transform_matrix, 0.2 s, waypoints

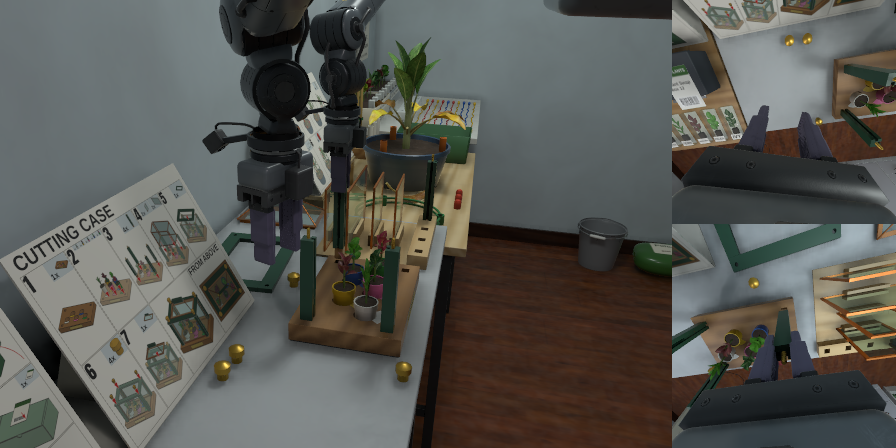R 417 -127 202, -1 1 -100, -1 -100 0, 21. L 410 287 247, 0 0 -100, -35 -94 0, 42. Base. Camera 182 961 571, 20 -90 -38, -97 -23 3
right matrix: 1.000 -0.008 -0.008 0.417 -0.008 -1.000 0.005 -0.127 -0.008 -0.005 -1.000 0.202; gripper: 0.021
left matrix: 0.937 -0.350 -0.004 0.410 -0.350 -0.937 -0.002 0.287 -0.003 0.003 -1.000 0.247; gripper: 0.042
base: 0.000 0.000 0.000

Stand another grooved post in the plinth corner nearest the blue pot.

right matrix: 1.000 -0.008 -0.009 0.417 -0.008 -1.000 0.005 -0.129 -0.009 -0.005 -1.000 0.188; gripper: 0.000
left matrix: 0.937 -0.350 -0.004 0.409 -0.350 -0.937 -0.002 0.287 -0.003 0.003 -1.000 0.247
base: 0.001 0.000 0.000
